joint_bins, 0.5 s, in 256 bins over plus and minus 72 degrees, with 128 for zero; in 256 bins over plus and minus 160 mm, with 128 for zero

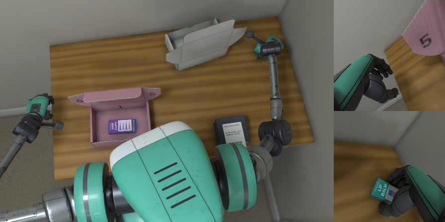R joints 41 43 -13 67 24 -66 42, 610 -525 816, 5 7 -100, 72 -69 -1, 65, tips 15 7 125, 21 87 125, 4 87 125, -13 88 121, -27 89 109. L joints 41 115 -56 129 58 -19 46, 424 401 922, 18 -1 -98, -98 8 -18, 35, tips 15 -22 125, 21 -72 125, 4 -72 126, -13 -72 122, -27 -74 109. Torso joints 238. Base. Camera -38 5 2111, 31 -4 -95, -14 -99 0

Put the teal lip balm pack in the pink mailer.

128 128 128 128 128 128 128 137 128 132 128 128 121 128 128 121 128 128 121 128 128 125 128 128 128 128 128 128 128 128 94 128 128 128 128 128 128 128 128 128 128 128 128 128 128 128 128 128 128 128
